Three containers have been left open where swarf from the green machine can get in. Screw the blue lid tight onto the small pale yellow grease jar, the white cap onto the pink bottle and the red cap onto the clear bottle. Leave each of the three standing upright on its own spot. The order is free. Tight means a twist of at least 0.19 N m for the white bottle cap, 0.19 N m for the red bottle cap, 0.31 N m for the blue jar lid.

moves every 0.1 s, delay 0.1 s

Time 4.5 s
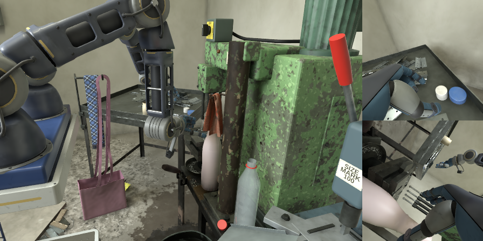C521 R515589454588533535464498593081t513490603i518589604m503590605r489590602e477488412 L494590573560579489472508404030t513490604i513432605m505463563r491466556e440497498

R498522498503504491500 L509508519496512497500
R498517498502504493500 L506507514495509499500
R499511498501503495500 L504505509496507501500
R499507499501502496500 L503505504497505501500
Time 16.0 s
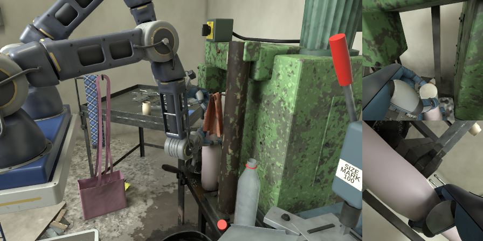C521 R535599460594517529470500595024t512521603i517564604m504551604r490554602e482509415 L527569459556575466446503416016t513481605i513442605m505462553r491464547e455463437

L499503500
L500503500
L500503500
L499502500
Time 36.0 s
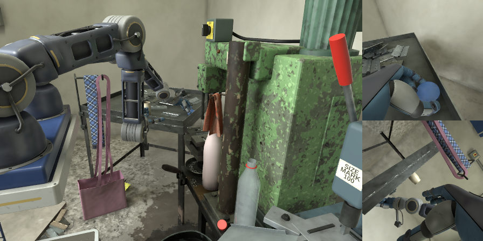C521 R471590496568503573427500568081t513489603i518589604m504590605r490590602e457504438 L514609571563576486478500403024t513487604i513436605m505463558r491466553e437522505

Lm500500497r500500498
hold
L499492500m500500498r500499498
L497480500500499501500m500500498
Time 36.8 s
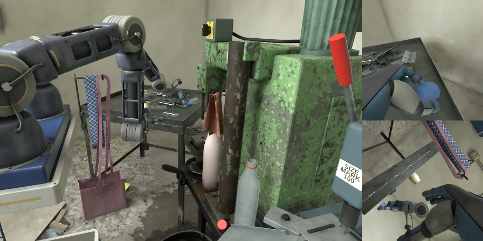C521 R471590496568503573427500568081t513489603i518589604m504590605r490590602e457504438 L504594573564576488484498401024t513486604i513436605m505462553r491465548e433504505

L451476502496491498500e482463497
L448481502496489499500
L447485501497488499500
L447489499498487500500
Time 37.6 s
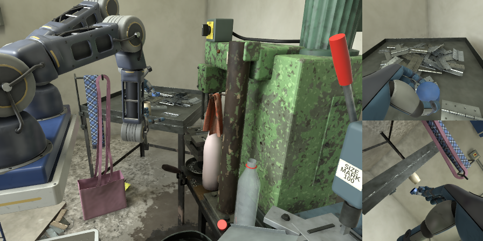C521 R471590496568503573427500568081t513489603i518589604m504590605r490590602e457504438 L460584573566575510522494403024t513486604i513436605m505462553r491465547e427481498

L465505491504486503500e520501489
L474504493504490503500e516503492
L485503496503494502500e511503495
L494500498e505502498
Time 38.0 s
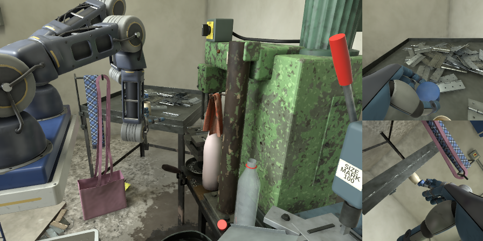C521 R471590496568503573427500568081t513489603i518589604m504590605r490590602e457504438 L448586571560576524536500407024t513486604i513436605m505462553r491465547e432481495

hold
L500499499
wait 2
L503498495499500502500
L506498490497500505500
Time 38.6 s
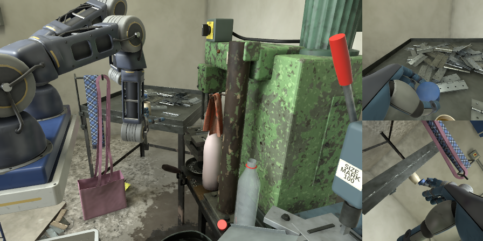C521 R471590496568503573427500568081t513489603i518589604m504590605r490590602e457504438 L448586571559576525538501407024t513486604i513436605m505462553r491465547e434482494

L510498485497500508500
L512498482496500509500
L512499482496500509500
L509500485497500508500
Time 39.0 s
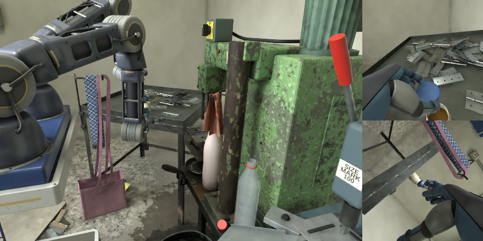C521 R471590496568503573427500568081t513489603i518589604m504590605r490590602e457504438 L452586565552583521537500407024t513486604i513436605m505462553r491465547e440479488

L507501488498500505500
L505501492499500503500
L502500496
hold
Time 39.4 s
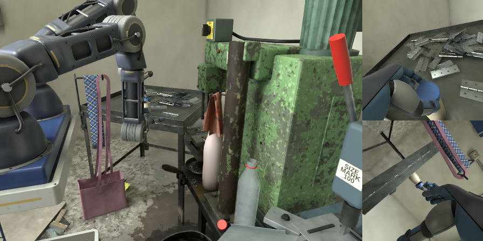C521 R471590496568503573427500568081t513489603i518589604m504590605r490590602e457504438 L455587560544588518537500407024t513486604i513436605m505462553r491465547e446479482

hold
L499500499
L500502499
L500504499
L500504499
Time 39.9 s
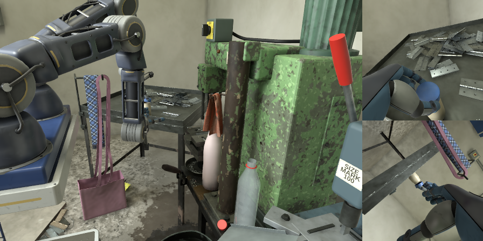C521 R471590496568503573427500568081t513489603i518589604m504590605r490590602e457504438 L455587559544588518537500407024t513486604i513436605m505462553r491465547e446480482

L498503499
L496501498
L494500498501500498500
L495500498503500492500
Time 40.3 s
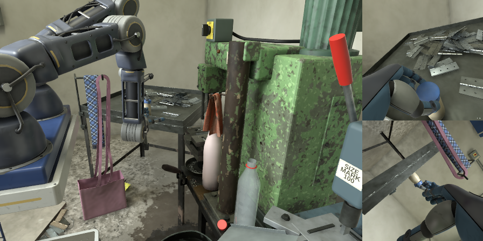C521 R471590496568503573427500568081t513489603i518589604m504590605r490590602e457504438 L454589559544588518537500407024t513486604i513436605m505462553r491465547e446481483

L496502498505500488500
L497503498505500487500
L498502498504500490500
L499502499
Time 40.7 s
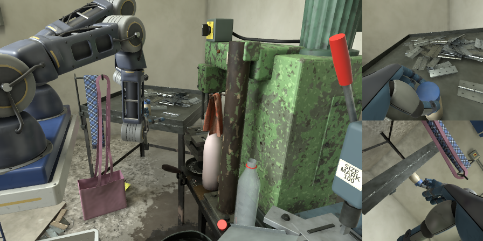C521 R471590496568503573427500568081t513489603i518589604m504590605r490590602e457504438 L453590559558578523538500407024t513486604i513436605m505462553r491465547e442483489

L500503500
L500502500
L500502499
L500502499
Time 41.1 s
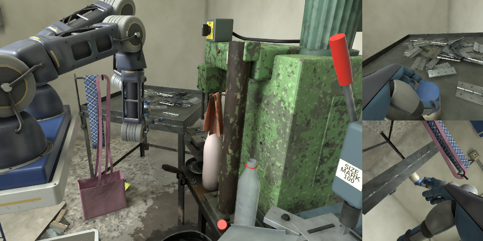C521 R471590496568503573427500568081t513489603i518589604m504590605r490590602e457504438 L453591559559577524538500407024t513486604i513436605m505462553r491465547e442484489

hold
hold
L500502500499507504500t501471491i503528491r500499499e498501503
L500503501497516508500t502469490i504530490
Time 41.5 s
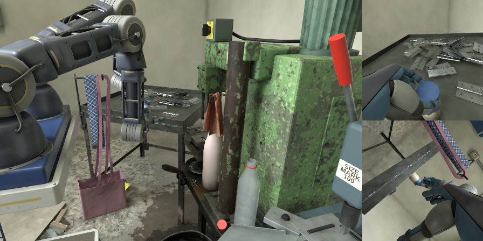C521 R471590496568503573427500568081t513489603i518589604m504590605r490590602e457504438 L453592559559577525538500407024t514486604i513436605m505462553r491465547e442484490

L501504501496524513500
L502504501497530516500t500469490
L502503500499533518500e483498510
L501503499501534518500
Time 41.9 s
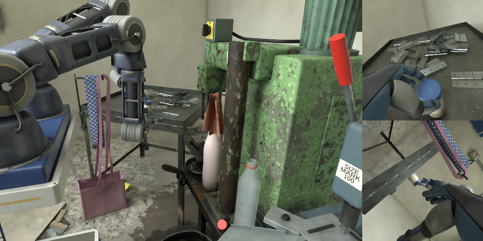C521 R471590496568503573427500568081t513489603i518589604m504590605r490590602e457504438 L454592559548588501500501400024t515485604i521436606m505462553r491464546e433482494

L501503499504534517500t501470491i496531489
L501504498505534516500
L501504497507535515500t503470490i492532488e499506504
L500504498509535513500t507469490i487531488e504508503
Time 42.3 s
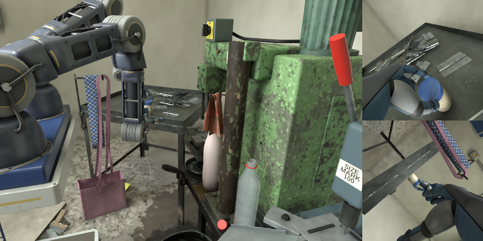C521 R471590496568503573427500568081t513489603i518589604m504590605r490590602e457504438 L454592559523597489452501412021t511485604i531439605m505462553r491464546e429481497

L500505497510535512500t510470490i488532487
L498506496510535511500t510470490i497532488
L498506495510535509500t504470490i503531490
L498506495511535507500
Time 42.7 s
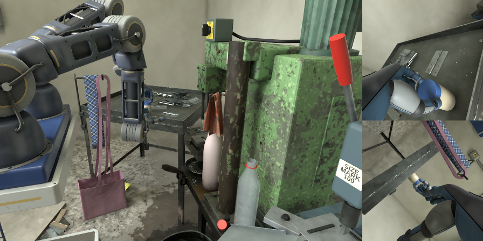C521 R471590496568503573427500568081t513489603i518589604m504590605r490590602e457504438 L455592559503600497415501448023t522485604i511436605m505462553r491464546e430484498

L497506495511536505500t495471491
L497506495511537503500
L496507496510537502500
L495507497510536501500t494471491
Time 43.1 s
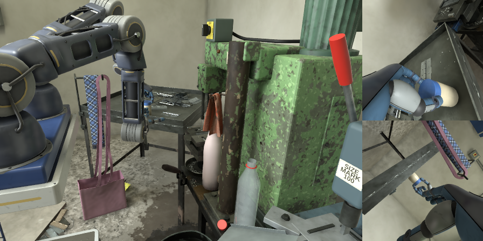C521 R471590496568503573427500568081t513489603i518589604m504590605r490590602e457504438 L454592558502599513400502499023t521484604i511436605m505462553r491464546e429487500

L495507497509536499500
L495507497508537498500
L495507498507537498500
L495507499506537497500
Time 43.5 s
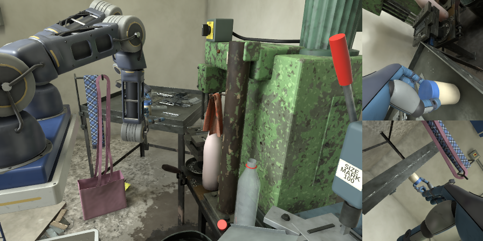C521 R471590496568503573427500568081t513489603i518589604m504590605r490590602e457504438 L454592558514596522414501550023t516484604i511435605m505462553r491464546e426493504

L495506500504534497500
L495506500503529497500
L496506500502522498500t500471491i506532489
L497506500501516499500t500471491
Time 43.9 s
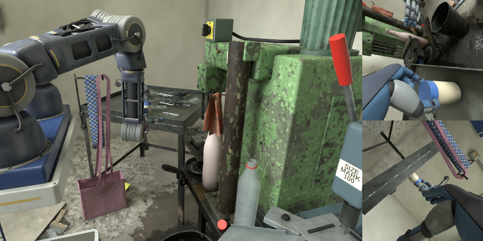C521 R471590496568503573427500568081t513489603i518589604m504590605r490590602e457504438 L453592558528594518445501584023t514484604i511435605m505462553r491464546e424501508

L498506499501509500500
hold
hold
hold
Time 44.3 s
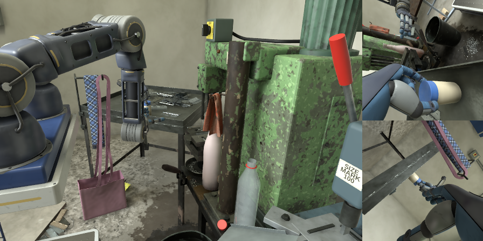C521 R471589496568503573427500568081t513489603i518589604m504590605r490590602e457504438 L453592558531594515455501589023t510485604i515436605m505462553r491464546e424503509

L498501500t505470491
L498496500500498501500
L500495500497490507500
L502496501493482513500t505469490
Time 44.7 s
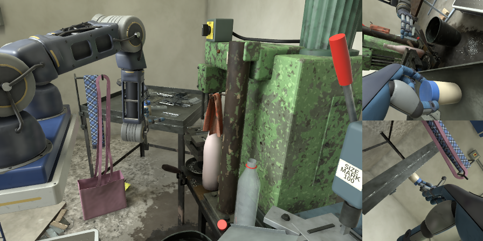C521 R471590496568503573427500568081t513489603i518589604m504590605r490590602e457504438 L453591558530594515454501589024t512486604i516436605m505462553r491464546e424502509

L503496501489478515500
L502496501487477514500
L502495501487477513500
L501495501487476512500
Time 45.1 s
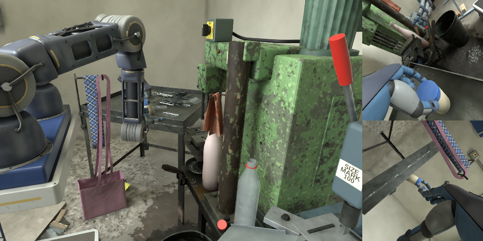C521 R471589496568503573427500568081t513489603i518589604m504590605r490590602e457504438 L453590558504600503426501567024t512486604i516436605m505462553r491464546e429504507

L500490501491472506500t506469490
L499483500496468501500
L499480499499466500500
R498499501 L499482499500466500500
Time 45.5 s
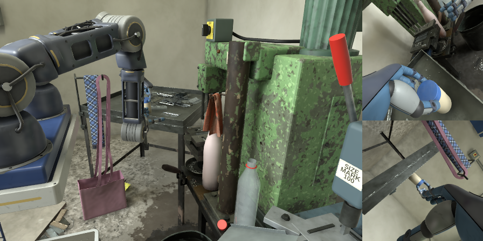C521 R471589496568503573427500568081t513489603i518589604m504590605r490590602e457504438 L453585559498600492404501530024t514486604i516436605m505462553r491464546e429495504

R495499509500498500500 L499483499501466500500
R491499519500497500500 L499484499500466500500
R486500530500496500500 L499487499500466500500
R482500538500494500500 L499491500500466500500
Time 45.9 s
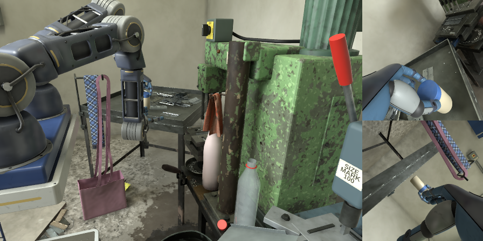C521 R469589501566503575425500566081t513489603i518589604m504590605r490590602e456505439 L453580558502600491401500485024t515486604i516436605m505462553r491464546e431484498

R481499542500493500500 L499493500500466500500
R481499542500494500500 L499495500500466500500
R481499541500494500500 L499495499501466500500
R481499541500494500500 L500495499501466500500
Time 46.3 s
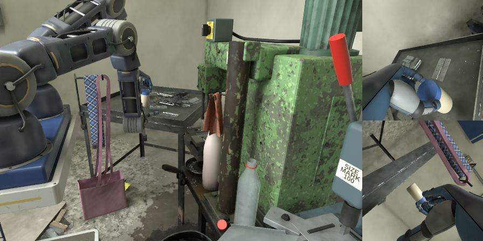C521 R461590521558503581419500558081t513489603i518589604m504590605r490590602e448509444 L453577559506600494426500433024t515486604i516436605m505462553r491464546e435474487

R481499542500494500500 L500495500500466500500
R481500541500494500500 L499496500500467500500
R483499537500494500500 L499495499500470500500
R486499531500495500500 L500496499500474500500
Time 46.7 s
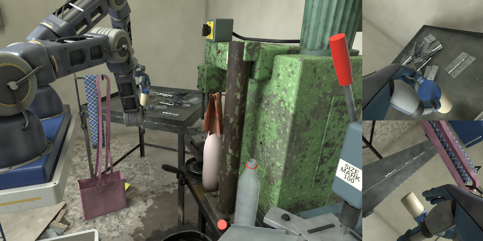C521 R453590537552503585415500552081t513489603i518589604m504590605r490590602e444514447 L453576559509600497462501407024t515486604i516436605m505462553r491464546e439471481

R489499523500497500500 L500497500500480500500
R492499516500498500500 L500497500500486501500t504469490
R495499508500498500500 L499497500500493501500
L500498499500498500500
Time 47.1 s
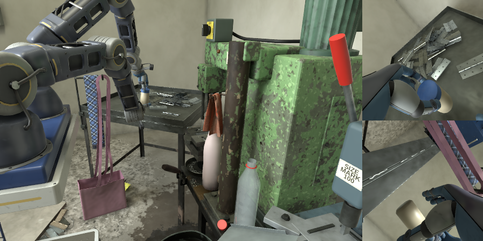C521 R449590548547503588412500547081t513489603i518589604m504590605r490590602e440519449 L453575559509600499493500400024t515486604i516436605m505462553r491464546e440469478

hold
hold
hold
hold
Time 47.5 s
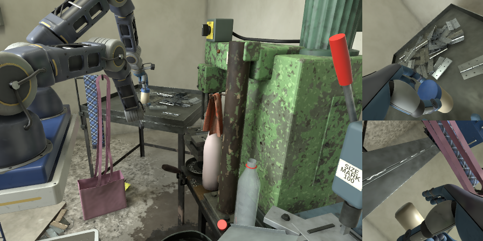C521 R448590549546504589411500546081t513489603i518589604m504590605r490590602e440520449 L453575559509600499495500400024t517486604i516436605m505462553r491464546e440469478

hold
hold
R503497506t500507501i500496501m500495500r500495500 L498499499500500494500
R506496513t500516501i500488501m500488500r500488500 L497499499500500489500
